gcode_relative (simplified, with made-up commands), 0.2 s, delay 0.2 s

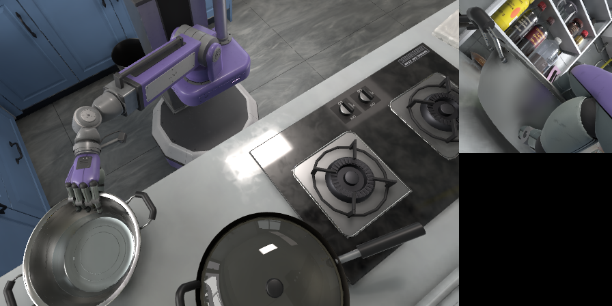R 463 -523 857, 64 -34 -69, 65 -23 72, 4, tips 18 37 122, 20 65 121, 5 48 120, -12 54 118, -27 67 107. Camera 814 -334 1574, -36 21 -91, 56 83 -3

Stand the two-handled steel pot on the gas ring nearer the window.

G91 G1 X-1.6 Y0.2 Z14.3 A-0.2 B-1.2 C0.0 S0.0
